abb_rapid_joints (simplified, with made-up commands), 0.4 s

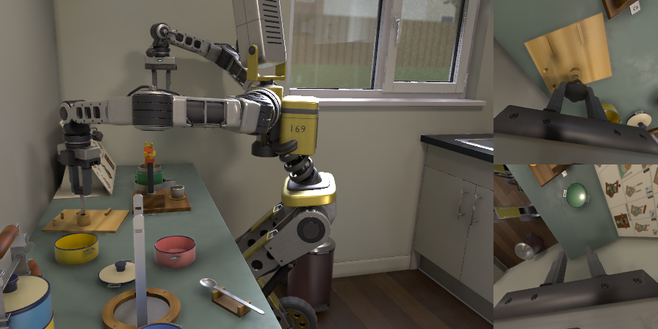R joints 128 39 -103 82 -63 105 -54, 459 -220 343, 0 0 -100, 99 13 0, 36. L joints 100 52 -105 84 -83 83 -80, 501 316 110, 0 0 -100, -93 36 0, 36. Torso joints 240. Base. Camera -85 1312 465, 13 -96 -25, -99 -14 3
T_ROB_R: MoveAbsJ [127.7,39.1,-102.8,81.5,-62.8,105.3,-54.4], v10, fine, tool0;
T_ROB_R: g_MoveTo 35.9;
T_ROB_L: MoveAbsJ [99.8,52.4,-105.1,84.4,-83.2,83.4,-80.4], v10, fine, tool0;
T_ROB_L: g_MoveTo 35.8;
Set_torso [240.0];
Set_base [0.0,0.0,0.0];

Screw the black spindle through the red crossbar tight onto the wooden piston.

T_ROB_R: MoveAbsJ [127.7,39.0,-102.8,81.5,-62.8,105.4,-54.4], v10, fine, tool0;
T_ROB_L: MoveAbsJ [107.8,51.3,-104.6,88.0,-78.8,90.0,-63.4], v200, fine, tool0;
T_ROB_L: g_MoveTo 26.6;
